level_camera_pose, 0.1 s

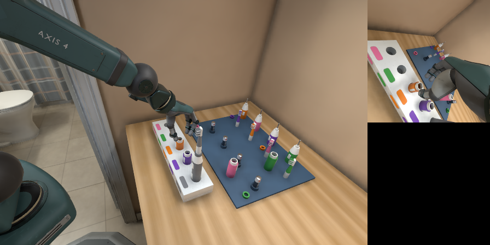R 2 386 445, 8 99 -13, 78 2 63, 35, tips 15 22 124, 22 72 126, 4 72 125. Base. Camera 485, 1 61 79, 100 -2 0
R501596361508599487578502563035t500500500i500500500m500500500 B500500500

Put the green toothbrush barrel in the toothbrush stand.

R510590359508599486580502560034
